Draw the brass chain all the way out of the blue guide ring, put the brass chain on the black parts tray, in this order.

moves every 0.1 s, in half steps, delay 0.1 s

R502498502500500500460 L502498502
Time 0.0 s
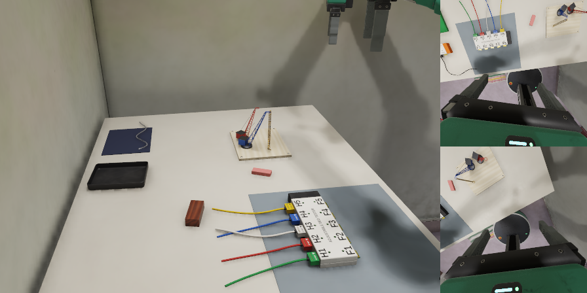C526 R582559538500600500522500598110e624517620 L574541446499600500522500598110e602500358

R500500498500498500460
R493504493500496500460
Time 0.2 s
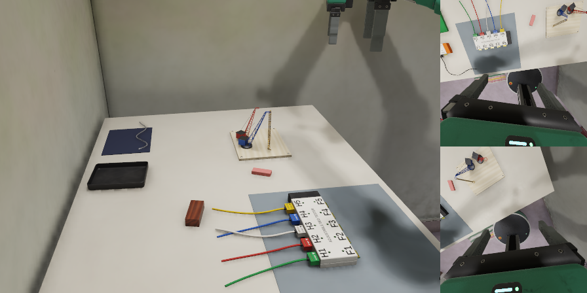C526 R582559539500600500522500598098e624517620 L574541446499600500522500598110e602500358

R480508484500490502460
R468514474498486502460
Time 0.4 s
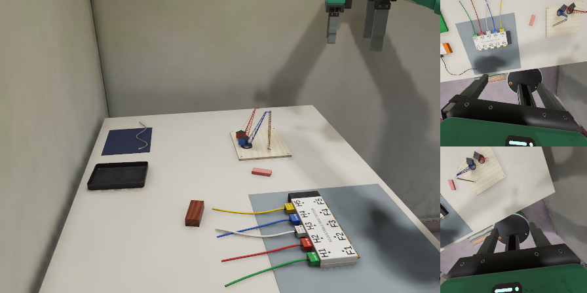C526 R580560537500600500520500598058e623518620 L574541446499600500522500598110e602500358

R456520464499480504477
R444526454499474504500
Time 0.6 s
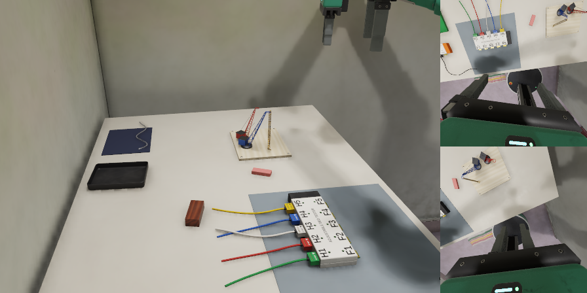C526 R576562534499600500514501599024e620519617 L574541446499600500522500598110e602500358

R434530446499468506500
R427532443499466506500
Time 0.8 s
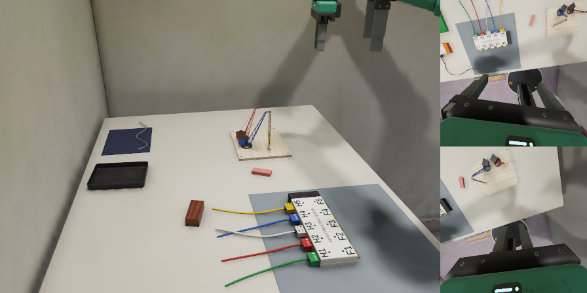C526 R569565529498600499503501600025e615520612 L574541446499600500522500598110e602500358

R427536443499466506500
R430540445499466506500
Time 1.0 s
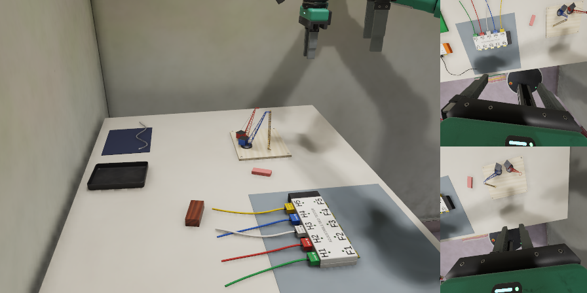C526 R561569522497600499490501599025e610523606 L574541446499600500522500598110e602500358

R435552450499466506500
R440566457500466508500e470534451
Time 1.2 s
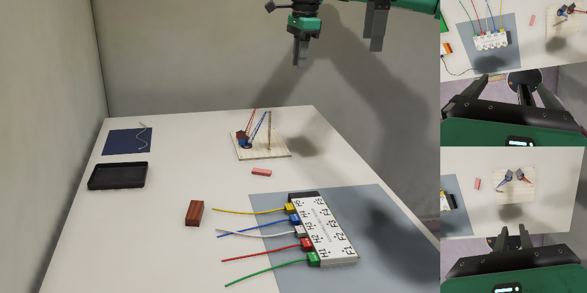C526 R553573516495600498477501597025e605526599 L574541446499600500522500598110e602500358

R452576467500466508500e478538464
R465580477499468506500
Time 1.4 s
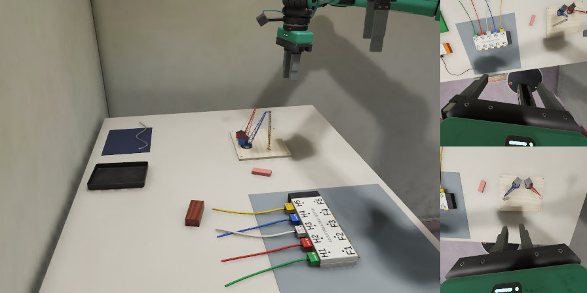C526 R547581511493600497465500594025e601529593 L574541446499600500522500598110e602500358

R477576486499476504500
R486564493499486504500
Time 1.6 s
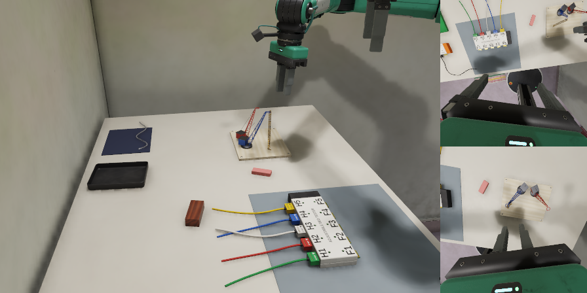C526 R543590509492600496454500589025e599534590 L574541446499600500522500598110e602501358

R493546497498492502500
R498530500
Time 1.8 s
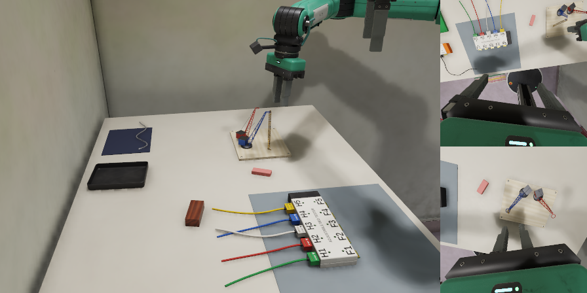C526 R542597508491600495450500587025e599538589 L574541446499600500522500598110e602501358

R500514500
hold
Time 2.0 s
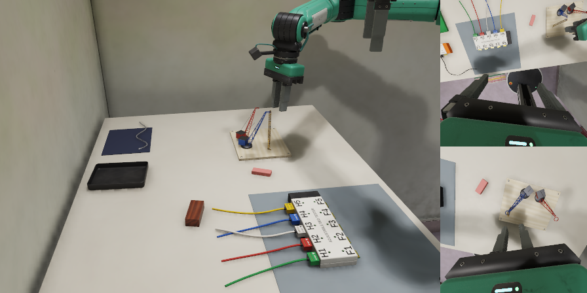C526 R541600508491600495450500586025e599540588 L574541446499600500522500598110e602501358

R502498502
hold
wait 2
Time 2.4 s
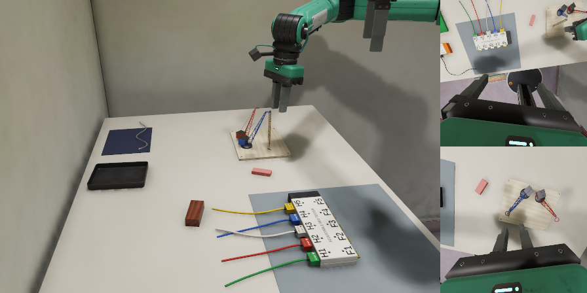C526 R541600508491599495450500586025e598540588 L574541446499600500522500598110e602501358

hold
hold
R505496503
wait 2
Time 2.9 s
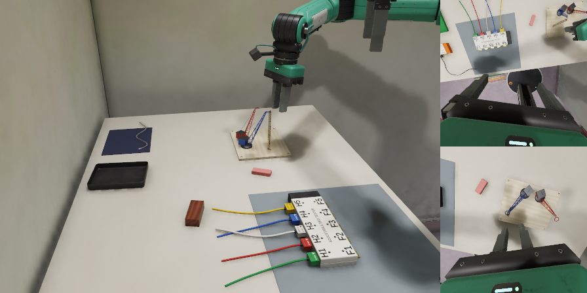C526 R542600508491599495450500586025e599540588 L574541446499600500522500598110e602501358

hold
R502502500
R500506498
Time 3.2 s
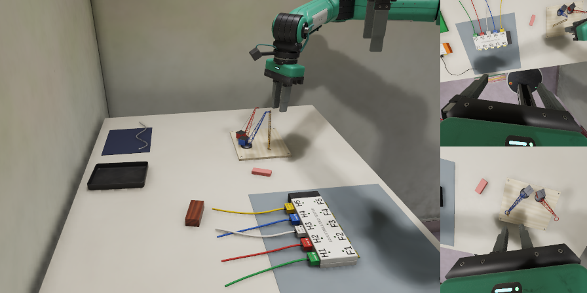C526 R542600508491599495450500586025e599540589 L574541446499600500522500598110e602501358

R497512496
R494516493
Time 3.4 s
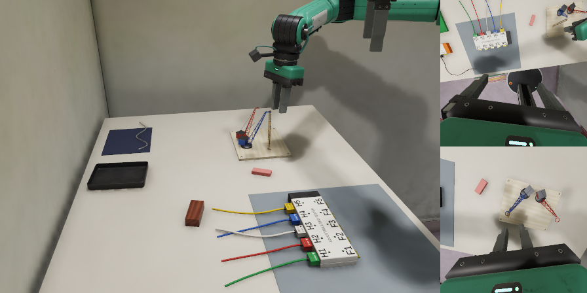C526 R541601508491599495450500587025e598541588 L574541446499600500522500598110e602501358

R492522489
R489524488
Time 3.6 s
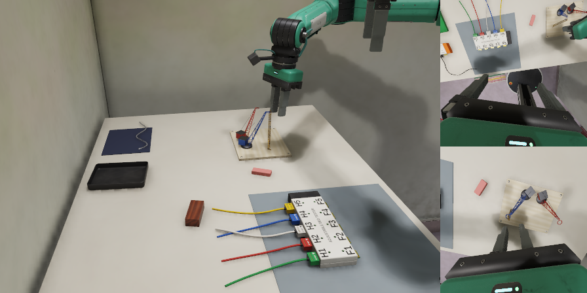C526 R540603507491599495450500586025e598542587 L574541446499600500522500598110e602501358

R490522490
R490516492500500502500
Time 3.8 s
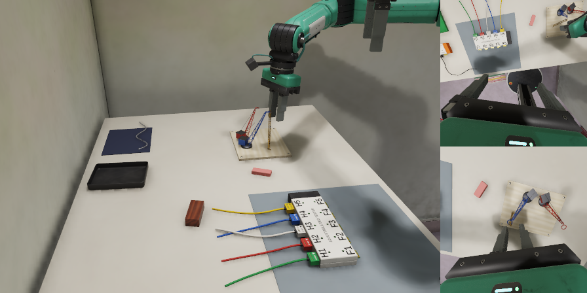C526 R539606505492600495450500586025e597543585 L574541446499600500522500598110e602501358

R493510495
R495504497
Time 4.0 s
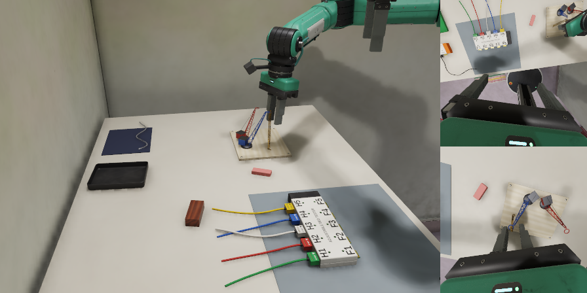C526 R538608504491599495450500586025e597544583 L574541446499600500522500598110e602501358

hold
R502500500
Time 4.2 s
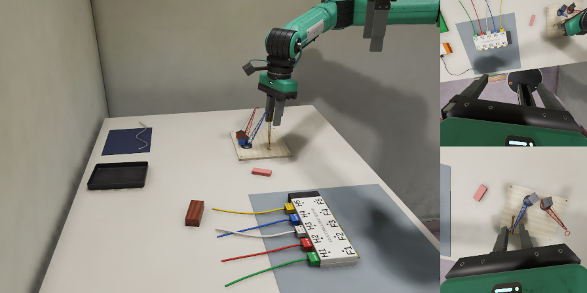C526 R537608504491599495450500586025e596545582 L574541446499600500522500598110e602501358

R502500502500500500497
hold
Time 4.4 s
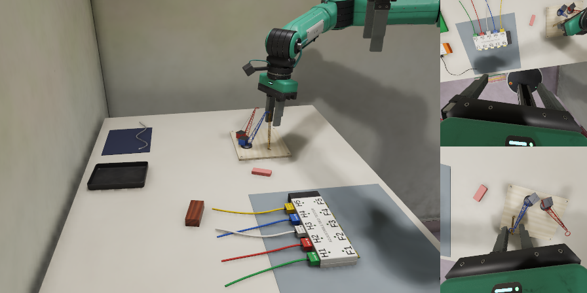C526 R537608504491599495450500586025e596545582 L574541446499600500522500598110e602501358

hold
R502498502500500500497
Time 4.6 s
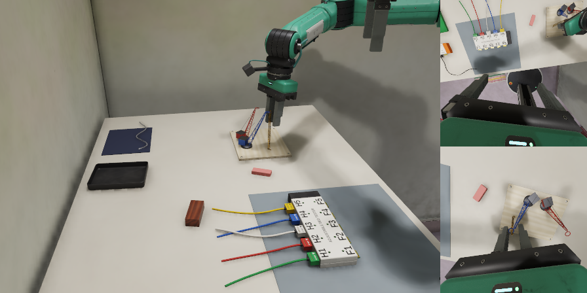C526 R537609504491599495450500586022e596545582 L574541446499600500522500598110e602501358

hold
R502496502498500500497
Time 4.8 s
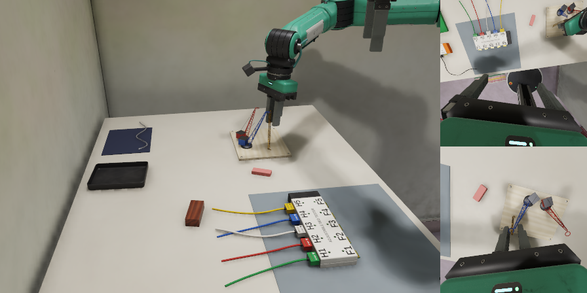C526 R537609504491599495450500586019e596545582 L574541446499600500522500598110e602501358

hold
R502498502500500500497
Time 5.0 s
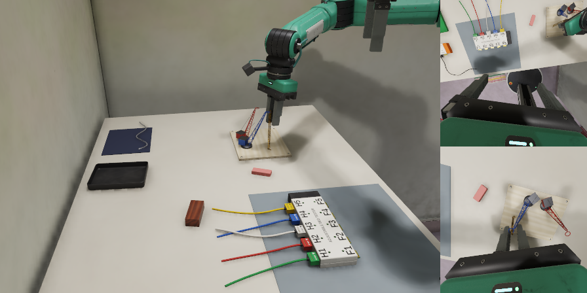C526 R537608504491599494450500586016e596545582 L574541446499600500522500598110e602501358

hold
R502498502500500500497
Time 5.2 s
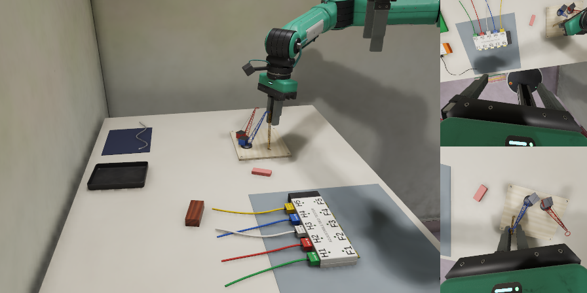C526 R537608504491599495450500586013e596545582 L574541446499600500522500598110e602501358

hold
R502498502500500502497
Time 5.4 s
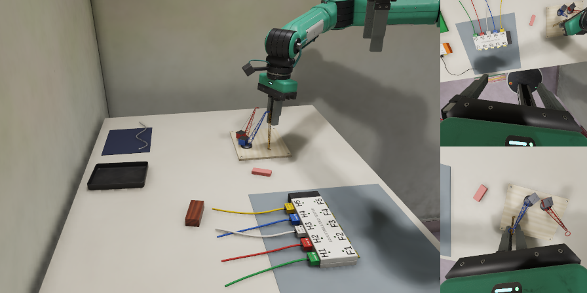C526 R537608504491599495450500586009e596545582 L574541446499600500522500598110e602501358

hold
R504498501500500500500
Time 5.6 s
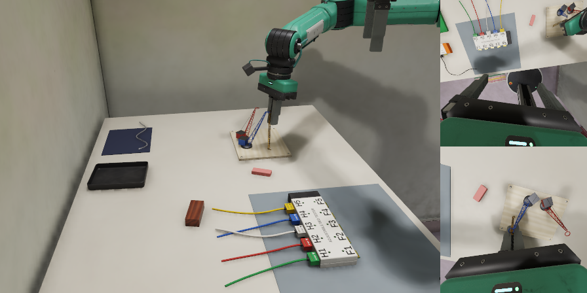C526 R537608504491599495450500586003e596545582 L574541446499600500522500598110e602501358

hold
R502498502
hold
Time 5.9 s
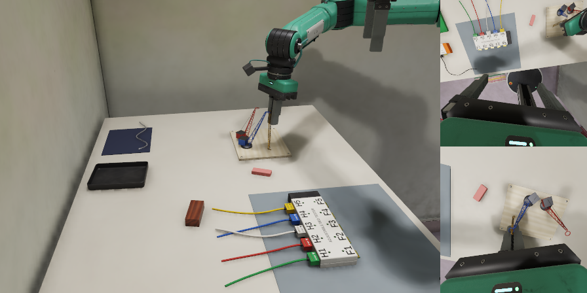C526 R537608504491599495450500586003e596545582 L574541446499600500522500598110e602501358

hold
hold
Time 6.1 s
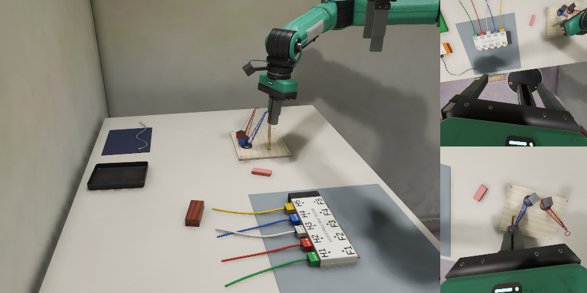C526 R537608504491599495450500586003e596545582 L574541446499600500522500598110e602501358

hold
hold
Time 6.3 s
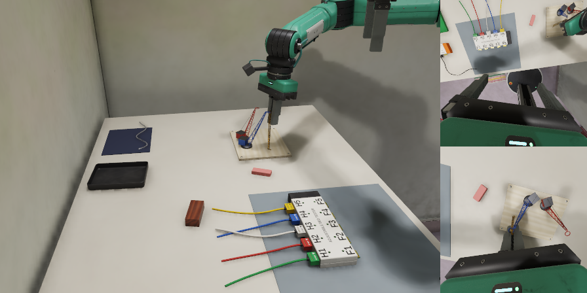C526 R537608504491599495450500586003e596545582 L574541446499600500522500598110e602501358

hold
R505494503
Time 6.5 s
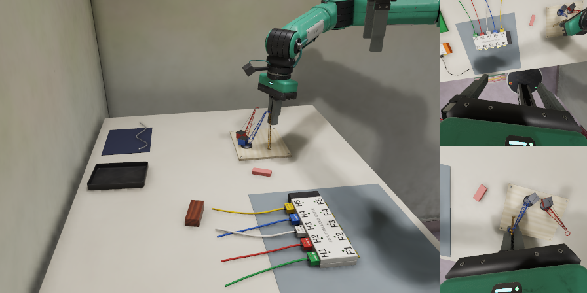C526 R537608504491599495450500586003e596545582 L574541446499600500522500598110e602501358

R509486504
R514474507
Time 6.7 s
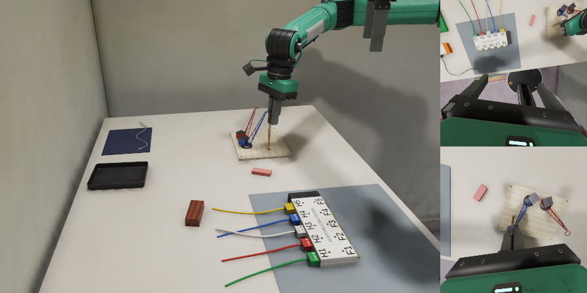C526 R537608504491599495450500586003e596545583 L574541446499600500522500598110e602501358

R516464511
R514450509
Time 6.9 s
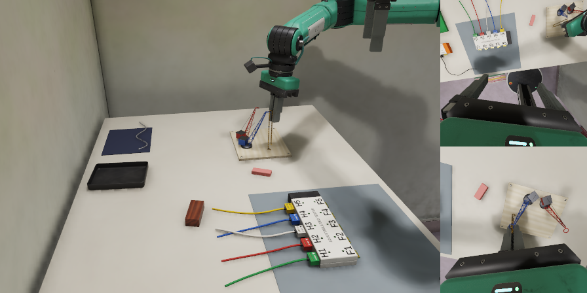C526 R538606505491599495450500586003e597544584 L574541446499600500522500598110e602501358

R509438504
R504428501
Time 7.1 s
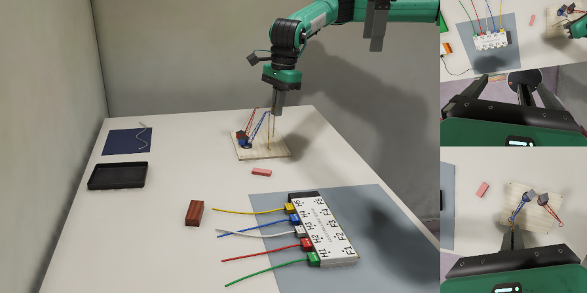C526 R540601506491599495450500586003e597541586 L574541446499600500522500598110e602501358

R500424500500500502500
R498422498
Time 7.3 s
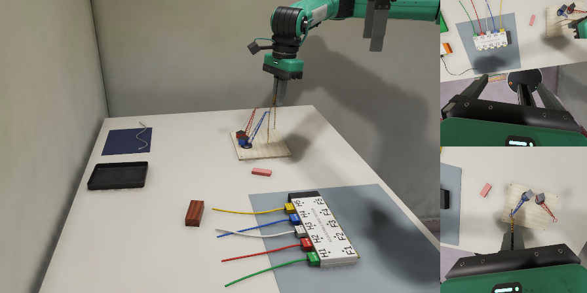C526 R540593506491599495450500586003e598537586 L574541446499600500522500598110e602501358

R497422496500500502500
R495422497500500502500
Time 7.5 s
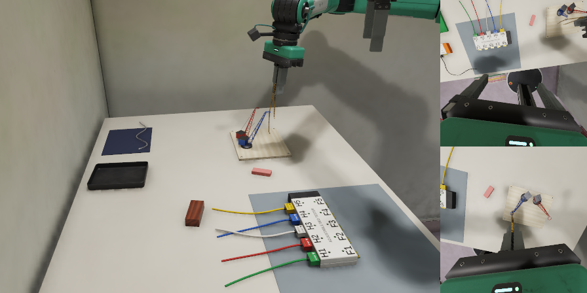C526 R539585505490599495450499586003e598533585 L574541446499600500522500598110e602501358

R495424497501500504500
R497428496
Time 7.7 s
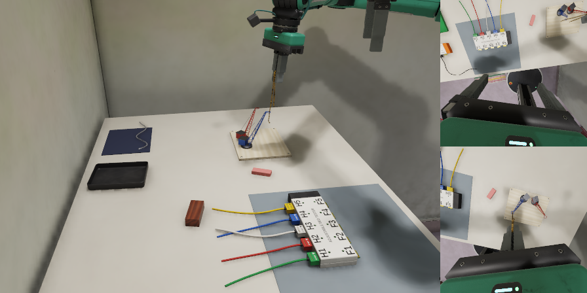C526 R539577505489599495450499586003e598528584 L574541446499600500522500598110e602501358

R497432496
R498444498500500502500
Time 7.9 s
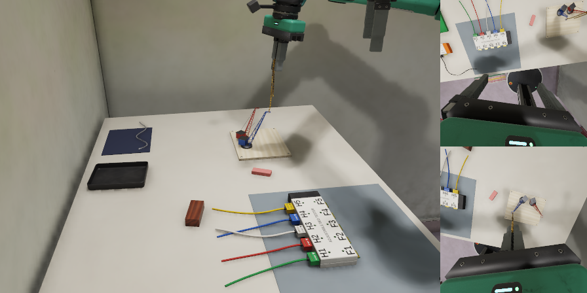C526 R538569504488599496450498586003e598524583 L574541446499600500522500598110e602501358

R498456500
R500468500
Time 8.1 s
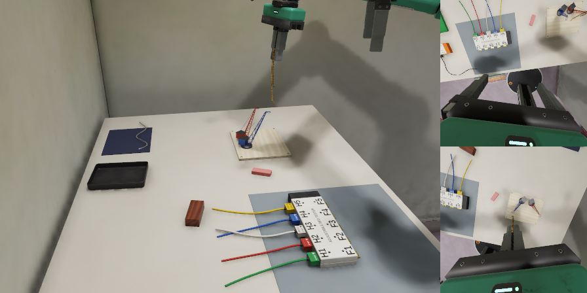C526 R537563504487599496450497586003e598521582 L574541446499600500522500598110e602501358

R500480500
R502490502
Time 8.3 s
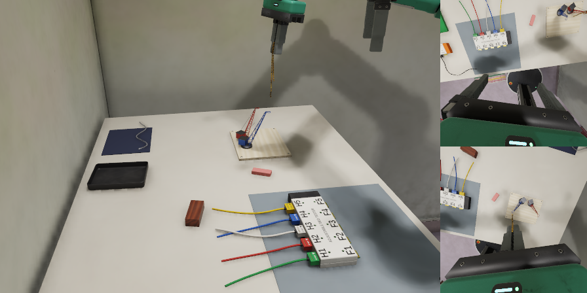C526 R537559504487599496450497586003e598519581 L574541446499600500522500598110e602501358

hold
hold
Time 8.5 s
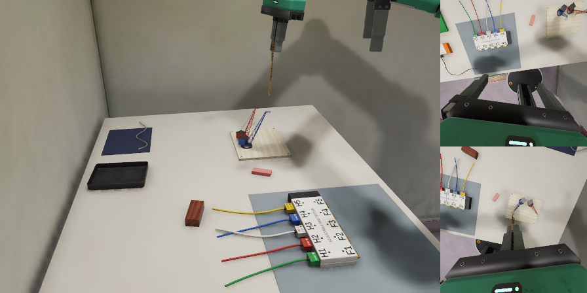C526 R537558504487599496450497586003e598519581 L574541446499600500522500598110e602501358

hold
hold
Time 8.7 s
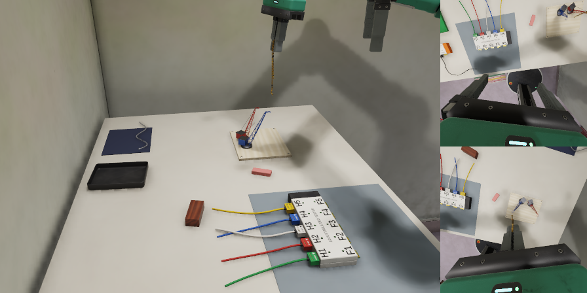C526 R537558504487599496450497586003e598519581 L574541446499600500522500598110e602501358

hold
hold
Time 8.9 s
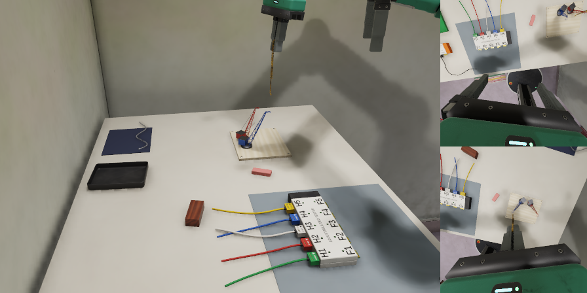C526 R537558504487599496450497586003e598519581 L574541446499600500522500598110e602501358

hold
hold
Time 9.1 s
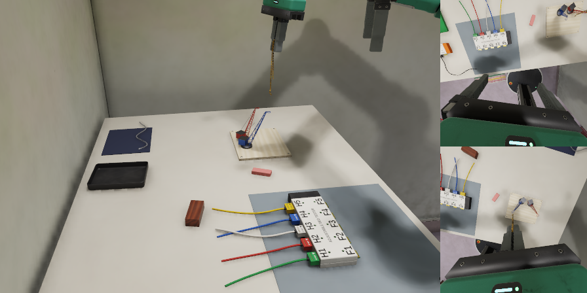C526 R537558504487599496450497586003e598519581 L574541446499600500522500598110e602501358

hold
hold
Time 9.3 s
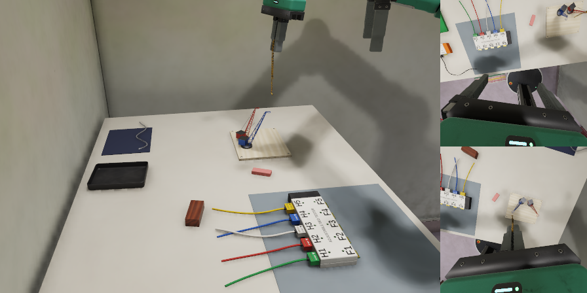C526 R537558504487599496450497586003e598519581 L574541446499600500522500598110e602501358

hold
hold
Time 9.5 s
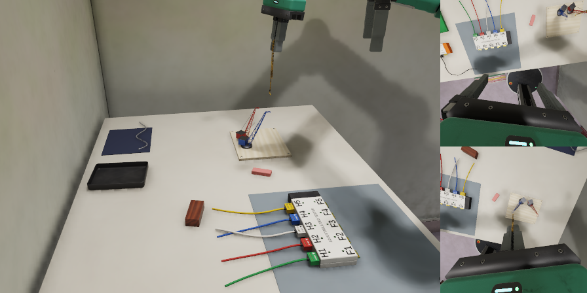C526 R537558504487599496450497586003e598519581 L574541446499600500522500598110e602501358

hold
hold
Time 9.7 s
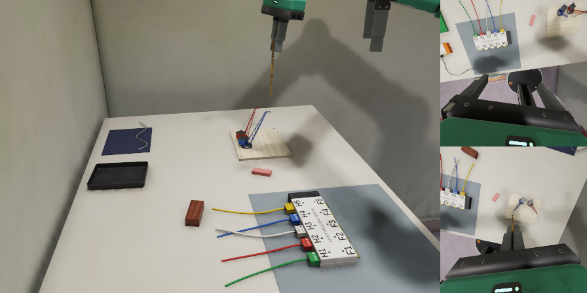C526 R537558504487599496450497586003e598519581 L574541446499600500522500598110e602501358

hold
hold
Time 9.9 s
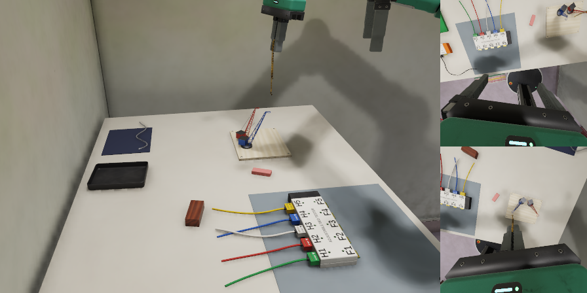C526 R537558504487599496450497586003e598519581 L574541446499600500522500598110e602501358

hold
hold
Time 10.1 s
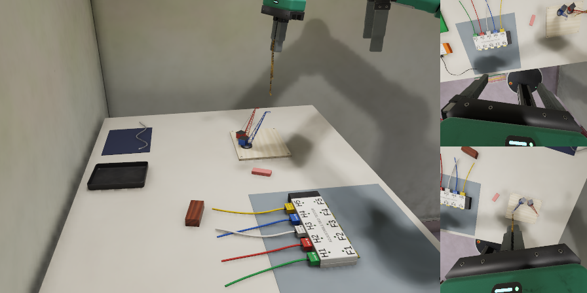C526 R537558504487599496450497586003e598519581 L574541446499600500522500598110e602501358

hold
hold
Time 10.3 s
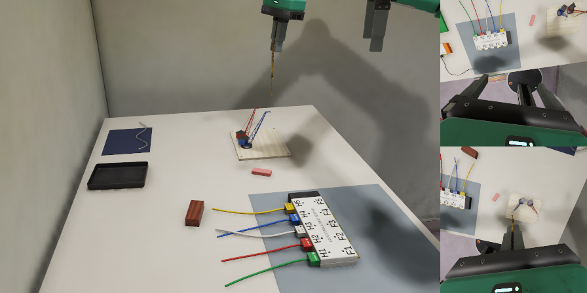C526 R537558504487599496450497586003e598519581 L574541446499600500522500598110e602501358

B502502501
B510507503
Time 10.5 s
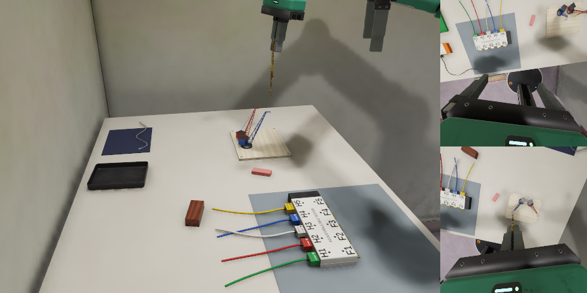C526 R537558504487599496450497586003e598519581 L574541446499600500522500598110e602501358

B520513506
B530520508
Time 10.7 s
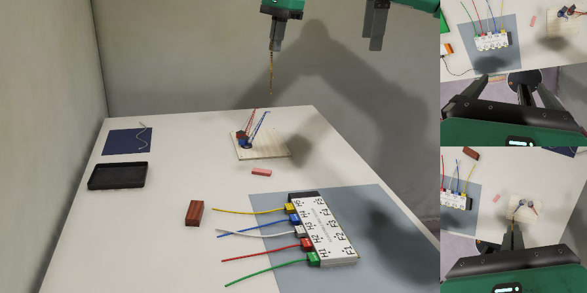C526 R535557502486599496449497586003e596519580 L572540444499600500521500598110e600501357

B539527511
B546532513
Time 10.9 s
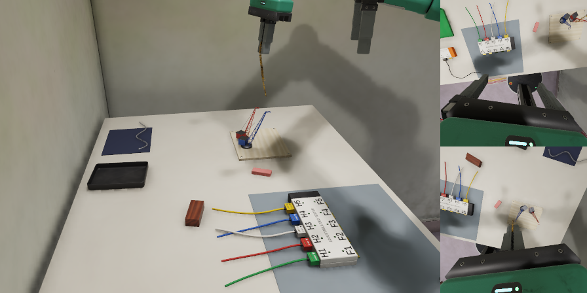C526 R526558497487599495448497585003e588519576 L564541440499600500520500598110e595501353

B550534514
B551535515
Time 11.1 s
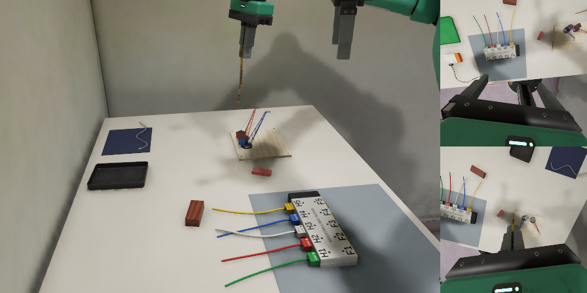C526 R513558488487599495446497584003e575519569 L553541432499600500518500598110e586501347

B550535515
B548533514
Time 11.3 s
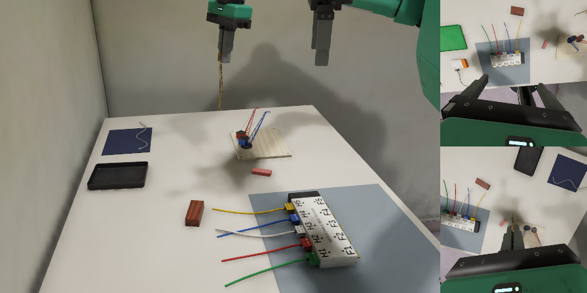C526 R500558479487599495444497583003e560519562 L541541423499600500516500599110e577501339

B543529512
B536524511
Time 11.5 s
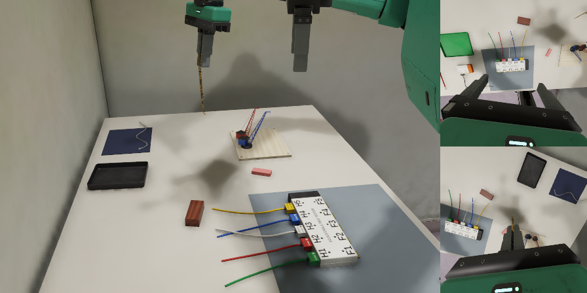C526 R489558470488599495443497582003e547519554 L531541415499600500514500599110e568501332

B527519508
B516511505
